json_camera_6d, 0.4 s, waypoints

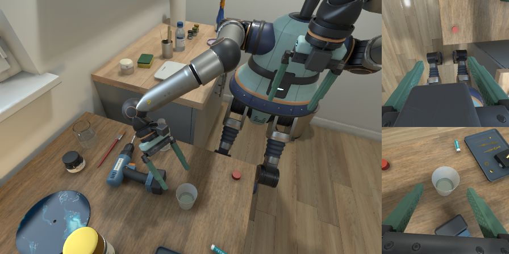R -47 148 588, 48 85 21, -69 51 -51, 80. L 240 -65 463, -4 69 73, -94 -28 21, 80. Camera 650, 4 -69 -73
{"right": {"position": [-0.047, 0.148, 0.588], "rotation": [0.540, -0.101, -0.836, -0.691, 0.513, -0.509], "gripper": 0.080}, "left": {"position": [0.240, -0.065, 0.463], "rotation": [-0.343, 0.673, -0.655, -0.938, -0.278, 0.207], "gripper": 0.080}}

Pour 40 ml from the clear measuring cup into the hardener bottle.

{"right": {"position": [-0.028, 0.204, 0.618], "rotation": [0.540, -0.100, -0.836, -0.693, 0.511, -0.509], "gripper": 0.080}, "left": {"position": [0.240, -0.065, 0.463], "rotation": [-0.343, 0.673, -0.655, -0.938, -0.277, 0.207], "gripper": 0.080}}
